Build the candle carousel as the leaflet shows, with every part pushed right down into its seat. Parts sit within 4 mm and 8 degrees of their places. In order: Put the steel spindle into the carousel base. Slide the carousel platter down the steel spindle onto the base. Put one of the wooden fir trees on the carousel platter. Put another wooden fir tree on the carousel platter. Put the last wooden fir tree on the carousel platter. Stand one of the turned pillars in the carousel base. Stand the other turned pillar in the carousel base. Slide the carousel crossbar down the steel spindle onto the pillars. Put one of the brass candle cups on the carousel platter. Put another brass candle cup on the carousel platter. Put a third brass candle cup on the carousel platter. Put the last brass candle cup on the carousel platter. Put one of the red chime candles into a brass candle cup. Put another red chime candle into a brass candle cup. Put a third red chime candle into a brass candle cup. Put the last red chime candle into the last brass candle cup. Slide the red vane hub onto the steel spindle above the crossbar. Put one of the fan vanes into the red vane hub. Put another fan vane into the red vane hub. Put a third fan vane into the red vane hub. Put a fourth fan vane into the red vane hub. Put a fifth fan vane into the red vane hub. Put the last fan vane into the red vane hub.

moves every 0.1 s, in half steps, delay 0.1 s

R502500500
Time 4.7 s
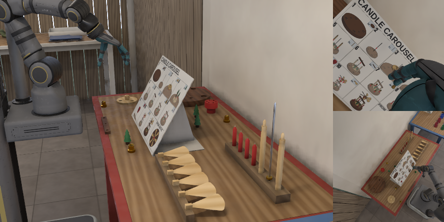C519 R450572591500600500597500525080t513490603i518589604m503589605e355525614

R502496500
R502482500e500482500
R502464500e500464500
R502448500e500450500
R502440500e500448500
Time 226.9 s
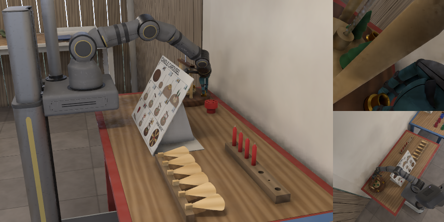C519 R544633697503600503528497596012t513525604i519551606m506550605e480548636

R500508498
R500508498
R500506500
hold
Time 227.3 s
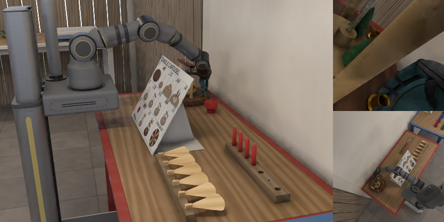C519 R544635697503600503528497596012t513525604i519551606m506550605e480549636

hold
R500500498
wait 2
Rt501510498i500492498m500497499
Rt500499500i500499500m500499500
Ri500501500m500501500
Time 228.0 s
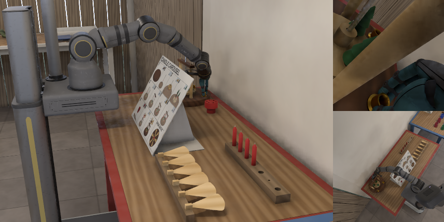C519 R544635697503600503528497596014t513524605i519552606m506550606e480549636

Rt500499500i499502500m500502500
Rt500499500i499502500m500503500
Rt500498500i499503500m500503500
Rt500495500i500505500m500507500
Rt500496500
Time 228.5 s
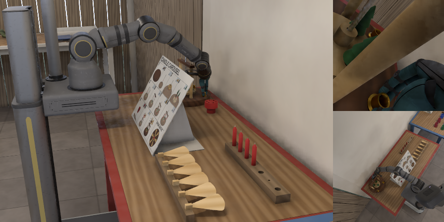C519 R544635697503600503528497596019t513522605i518555606m506553606e480549636

Rt500499500i501503500
hold
Ri501500499
hold
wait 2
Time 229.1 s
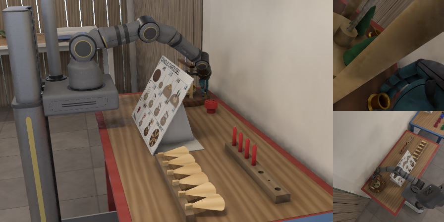C519 R544635697503600503528497596026t513520605i520558605m506559606e480549636

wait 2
R500488498t500496500i500504500m499504500
R500476498t500500499i500501500m499500500
R500462498t500501500e492472503
R502454498t500502500e490468503
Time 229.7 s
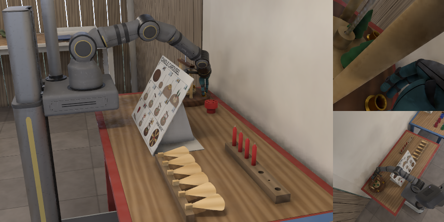C519 R544632697503600503528497596028t513519604i520560605m505560606e479546636

R500454488502502500500e493464493
R502456473502506500500e492460485
R504454451500510500500e488450471
R505450433498516500500e483442464
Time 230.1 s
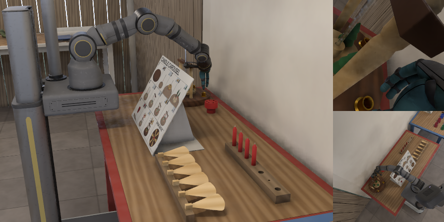C519 R544624693503600503531496595026t513520605i520559605m505559606e477539634

R504448425498518502500e481440460
R504454427500518502500e479448464
R502464443500514502500
R503478461500510500500
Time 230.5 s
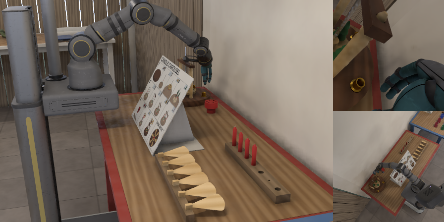C519 R545616681503600503540496591026t513520605i520559605m505559606e475531628

R501488480
R501496492
hold
hold
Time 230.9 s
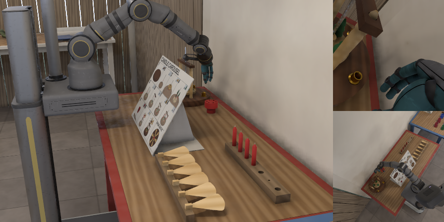C519 R545614678503600502543496590026t513520605i520559605m505559606e473528626

B500497500
B498486500
B496472500
B493458500
B492448500
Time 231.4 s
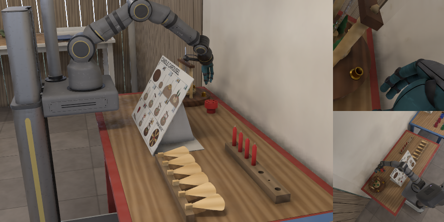C519 R546614670503600502543497590026t513520605i520559605m505559606e474528615

B491441501
B491440501
B491443500
B492450500
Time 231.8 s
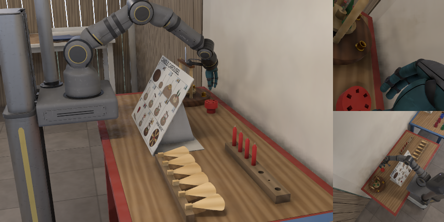C519 R548614646503600502543496590026t513520605i520559605m505559606e477528591

B494461500
B497475500
hold
hold
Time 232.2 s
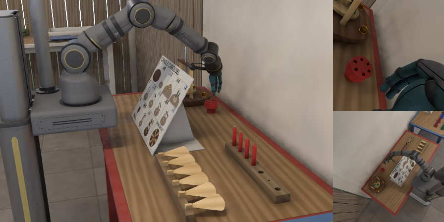C519 R550614631503600503543496590026t513520605i520559605m505559606e478528579

hold
hold
hold
hold
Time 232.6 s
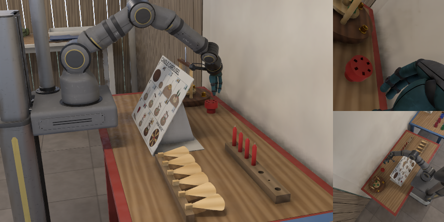C519 R550614632503600502543496590026t513520605i520559605m505559606e478528580

hold
R502496488500504500500
R506492471500508500500
R512486442500516500500
R519480419500522502500
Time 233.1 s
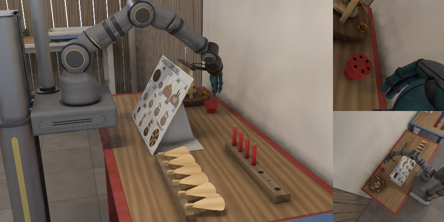C519 R550613629503600502546496589026t513520605i520559605m505559606e477526578

R523476396500530502500
R525474384498534502500
R524476376498536502500
R524478374498538502500
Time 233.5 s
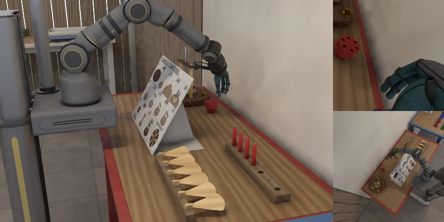C519 R555609610503600501562497579026t513520605i520559605m505559606e474522571

R522480374500538502500
R520482374500538502500
R520484374500538502500
R517486373498536500500
